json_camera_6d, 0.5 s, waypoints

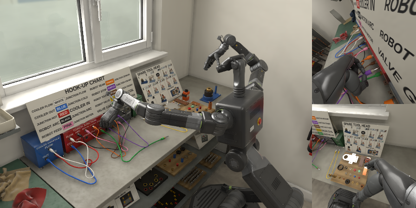R 392 -258 1870, -17 97 -16, -71 -1 71, 96, tips 15 -12 123, 21 106 124, 4 106 125, -13 107 122, -28 104 102. L -304 143 1621, -17 81 56, 59 -37 72, 0, tips 17 -37 106, 19 -54 109, 7 -46 62, -10 -44 55, -22 -43 50. Base. Camera 974, 2 -88 -47
{"right": {"position": [0.392, -0.258, 1.870], "rotation": [-0.688, -0.228, -0.689, -0.706, -0.006, 0.708], "gripper": 0.096, "thumb": [0.015, -0.012, 0.123], "index": [0.021, 0.106, 0.124], "middle": [0.004, 0.106, 0.125], "ring": [-0.013, 0.107, 0.122], "little": [-0.028, 0.104, 0.102]}, "left": {"position": [-0.304, 0.143, 1.621], "rotation": [-0.789, -0.450, 0.419, 0.591, -0.368, 0.718], "gripper": 0.000, "thumb": [0.017, -0.037, 0.106], "index": [0.019, -0.054, 0.109], "middle": [0.007, -0.046, 0.062], "ring": [-0.010, -0.044, 0.055], "little": [-0.022, -0.043, 0.050]}, "base": [0.000, 0.000, 0.000]}

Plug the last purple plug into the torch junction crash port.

{"right": {"position": [0.391, -0.258, 1.870], "rotation": [-0.688, -0.226, -0.690, -0.706, -0.010, 0.708], "gripper": 0.096, "thumb": [0.015, -0.012, 0.123], "index": [0.021, 0.106, 0.124], "middle": [0.004, 0.106, 0.125], "ring": [-0.013, 0.107, 0.122], "little": [-0.028, 0.104, 0.102]}, "left": {"position": [-0.310, 0.141, 1.625], "rotation": [-0.792, -0.456, 0.406, 0.584, -0.374, 0.720], "gripper": 0.000, "thumb": [0.019, -0.050, 0.099], "index": [0.022, -0.041, 0.100], "middle": [0.007, -0.045, 0.061], "ring": [-0.011, -0.043, 0.055], "little": [-0.022, -0.043, 0.050]}, "base": [0.000, 0.000, 0.000]}
